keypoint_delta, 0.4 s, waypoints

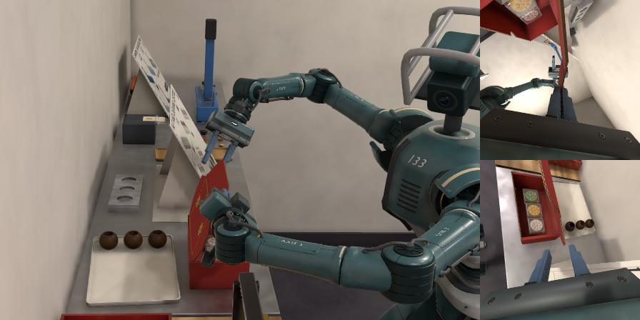R -38 576 1563, -37 76 -53, -88 -47 -6, 35. L -6 544 1281, -9 0 100, -76 -64 -7, 2. Base. Camera 1633, 2 34 94, 100 -5 0

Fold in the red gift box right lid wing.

R500501499500500500500500500 L521516501508499500494500499 B500500500
